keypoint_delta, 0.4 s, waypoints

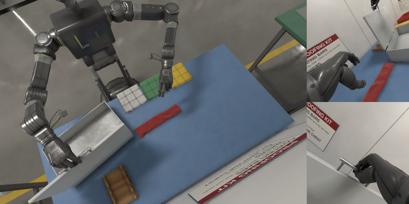R -360 733 42, 32 87 -38, 57 -50 -66, 0, tips 16 47 121, 24 51 125, 5 42 120, -10 43 56, -22 42 51. L -11 921 447, -13 88 -46, 4 47 88, 60, tips 15 -9 124, 24 -84 125, 6 -84 125, -10 -40 66, -22 -39 59. Base. Camera 2019, -6 92 38, 100 6 0

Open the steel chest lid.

R510498490500500500500500500t505526485i494478488m500497498r500500500l500500500 L499500501500501504501497496t500500500i500500500m500500500r500500500l501500500 B500500500
